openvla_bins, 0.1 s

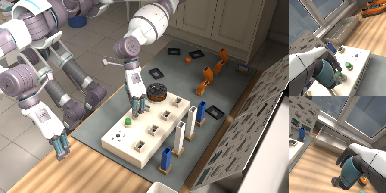R -289 164 1057, -2 73 68, 67 51 -54, 45, tips 22 26 153, 30 90 155, 6 91 155. L -40 47 1344, 0 73 68, -44 -61 66, 14, tips 21 -40 153, 34 -75 154, 9 -73 154. Base. Camera 1077, 1 -73 -68

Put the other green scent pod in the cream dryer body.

128 128 128 128 128 128 96 128 128 128 128 128 128 128 128 128 127 129 129 128 128 128 0 128 128 128 128 128 128 128 128 128 128 128 128
